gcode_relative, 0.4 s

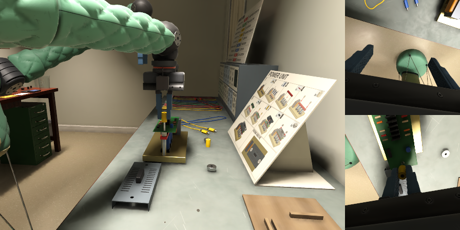R 793 -72 949, 0 0 -100, 100 -5 0, 15. L 671 310 1091, 0 1 -100, 0 -100 -1, 110. Camera 841 -711 1107, -4 97 -24, 100 4 1

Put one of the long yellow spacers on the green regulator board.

T1 G91 G1 X0.4 Y0.8 Z-1.7 A0.0 B0.0 C0.0 S0.0
